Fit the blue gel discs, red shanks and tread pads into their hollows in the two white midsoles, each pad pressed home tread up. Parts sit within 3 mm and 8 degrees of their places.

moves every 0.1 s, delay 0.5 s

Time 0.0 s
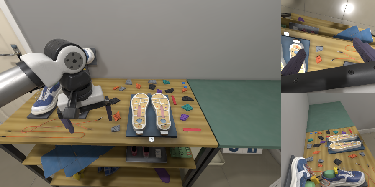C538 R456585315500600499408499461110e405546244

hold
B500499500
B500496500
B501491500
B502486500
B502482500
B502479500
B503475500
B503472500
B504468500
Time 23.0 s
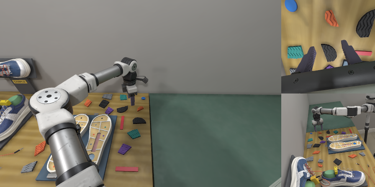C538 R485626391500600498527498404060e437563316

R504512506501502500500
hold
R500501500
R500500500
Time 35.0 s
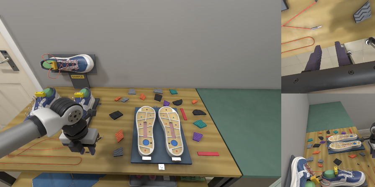C538 R445622311499600499600501493032e405551232

hold
hold
R505500502500502500497
R513500504500505500500
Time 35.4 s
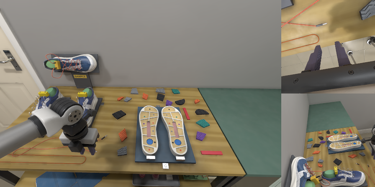C538 R445622311499600499600501493032e405551232

R524500507500509500500
R534500511500513500500
R543500514500516500500
R549500515500517499500
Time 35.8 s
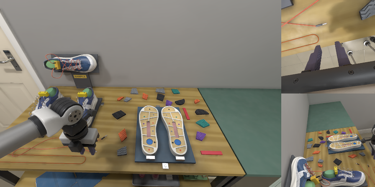C538 R445622311499600499600501493032e405551232

R552500514500517499500e503509557
R552500513500517500500e505517561
R552501511500516500500e512511560
R552500510500516499500
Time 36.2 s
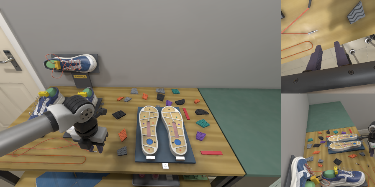C538 R455622314499600499598501480029e404550242

R552500508500516499500
R553500507500516500500
R553500505500515500500
R553500503500515499500
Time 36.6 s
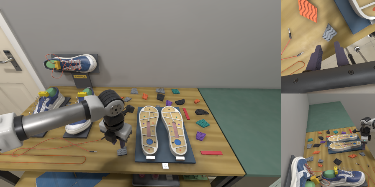C538 R477622320499600499589501455029e406553266

R553500501500516499500
R553501499500517499500
R553501498501517499500
R552501497501517499500
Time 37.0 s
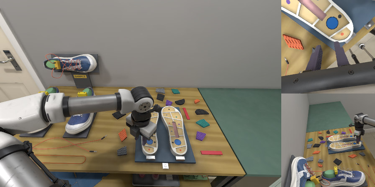C538 R500622323499600499576501435029e417552291

R552502496500517500500
R552504494500518500500
R552505493500519499500
R551507493500519499500
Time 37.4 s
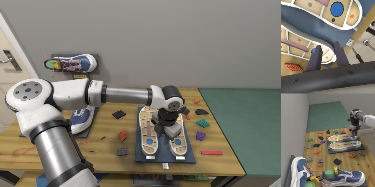C538 R523623324499600499558500419029e435551311

R550511493500519499500
R546514494500518499500
R536518495500515499500
R525520497501511499500
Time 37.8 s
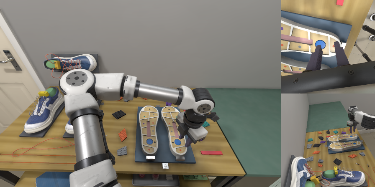C538 R546624322499600500535500406029e457553324

R513517498
R505511500500502500500
R501506500
R500502500
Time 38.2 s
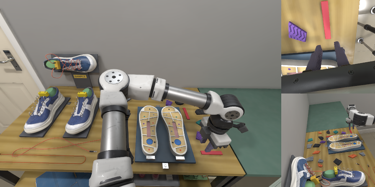C538 R567628319499600499507499400029e479557331

hold
hold
R500503501
R500507502500499499500
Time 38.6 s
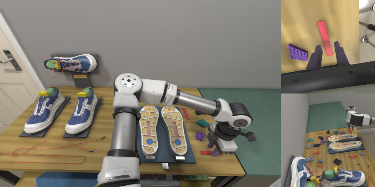C538 R574635318499600500496500400029e487562333

R500509501
R500508500
R500506500
hold
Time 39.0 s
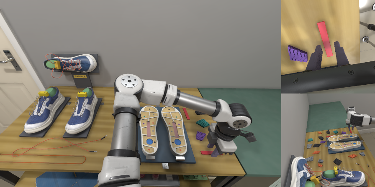C538 R575636318499600499496499400029e487562333

R500501500
R500501500500500500483
hold
hold
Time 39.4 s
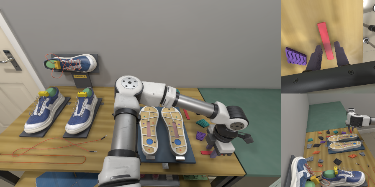C538 R575639318500600499497499400029e487564333

hold
hold
hold
hold
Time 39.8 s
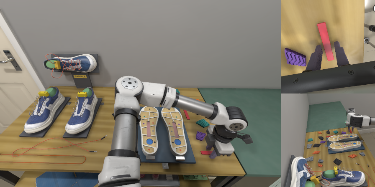C538 R575640318500600499497499400029e487564333

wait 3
R500494500
R499487501500499500500
R495478503500493500500
R490471506500486500500
R483471512500478501500
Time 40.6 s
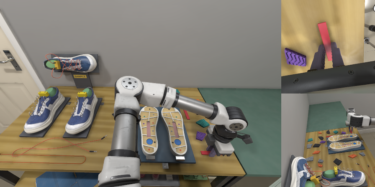C538 R575640318500600499497499400016e487564333

R477477516500470501500
R474485518500467500500e472489493
R474491518500466500500
R474496518500466500500
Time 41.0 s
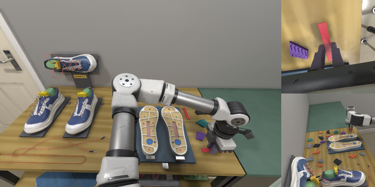C538 R573633319500600500504500400016e485561333

R474499517500467500500
R474501517500467500500
R474502518500467501500
R475503517500467501500e479506495
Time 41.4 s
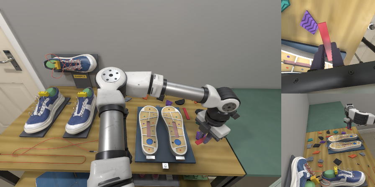C538 R563624326500600500547500412016e475554330

R477504516500469500500e478515497
R480506514500474500500
R484508511500479500500
R489508507500486500500
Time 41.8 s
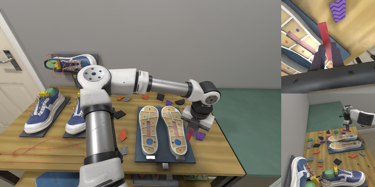C538 R552624334500600500584500446016e464551326

R494508504500493500500
hold
hold
R500500500500500500500
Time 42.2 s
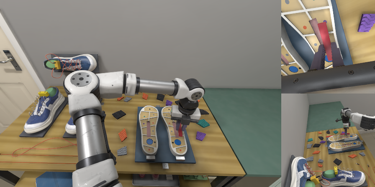C538 R543626340499600500599501486016e456554324

hold
hold
R500502500
R501504500
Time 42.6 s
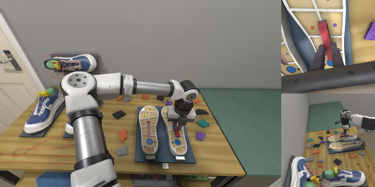C538 R540629342499600500600501496016e453554323

R501504500
R500503501
R500503500
R500504500
R500504500
R500504500
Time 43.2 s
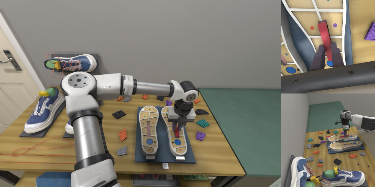C538 R540630342499600500600501497016e454555324

R500503500
R500502500
hold
hold
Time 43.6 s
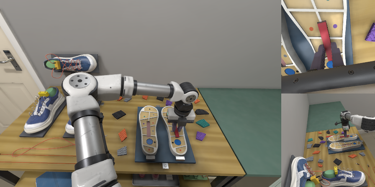C538 R540631342499600500600501496016e454556324

R500501500500500500510
R500500500500500500503
hold
hold
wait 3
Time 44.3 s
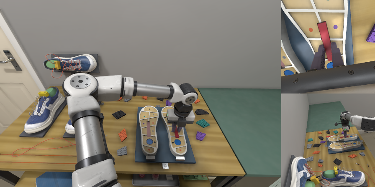C538 R540632342499600500600501496016e454556324

hold
R500495500
R501490501
R507486510
R515486520500499500500
R523490530
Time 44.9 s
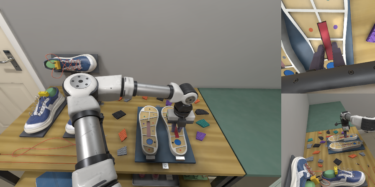C538 R540632342499600500600501496019e454556324

R528495538500499500511
R530498541500498500500
R530501540
R529507538501499500500
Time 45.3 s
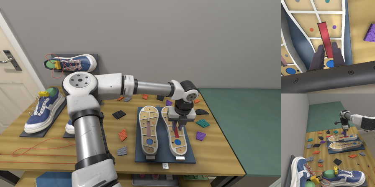C538 R542629344499600500600501496019e455555324

R526512536501499500500
R519518527501499500500
R513521518501499500500
R507518509
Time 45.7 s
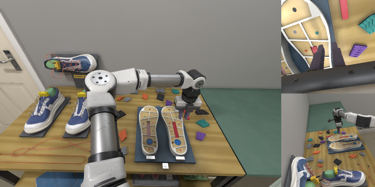C538 R553626359499600499600501499019e469557329

R502511504
R500505501
hold
hold
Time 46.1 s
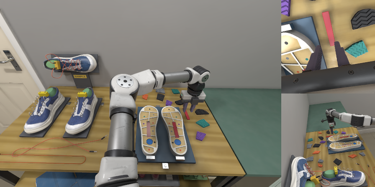C538 R564630373499600499600501500030e484563333

hold
R499504501
R499508501
R499510501
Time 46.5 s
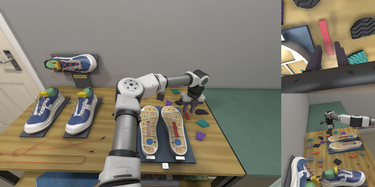C538 R566636376499600499600501501030e487566334

R500509500
R500507500
R500504500
hold
